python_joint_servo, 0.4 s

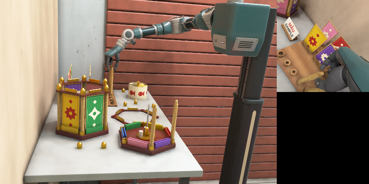R joints 51 75 -64 81 98 -42 -27, 552 -431 175, 0 0 -100, 92 40 0, 14, tips 15 26 125, 15 66 126, 7 44 74, -10 41 66, -22 39 60. Torso joints 776. Base. Camera 666 1198 514, -17 -95 -28, -99 15 7
arm.servo_j([0.890, 1.305, -1.117, 1.418, 1.711, -0.736, -0.470])
arm.gripper.move(0.014)
arm.move_thumb(0.015, 0.026, 0.125)
arm.move_index(0.015, 0.066, 0.126)
arm.move_middle(0.007, 0.044, 0.074)
arm.move_ring(-0.010, 0.041, 0.066)
arm.move_little(-0.022, 0.039, 0.060)
torso.move(0.776)
base.move(0.000, 0.000, 0.000)

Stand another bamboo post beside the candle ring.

arm.servo_j([0.906, 1.293, -1.180, 1.395, 1.736, -0.691, -0.495])
arm.gripper.move(0.000)
arm.move_thumb(0.015, 0.035, 0.125)
arm.move_index(0.016, 0.056, 0.126)
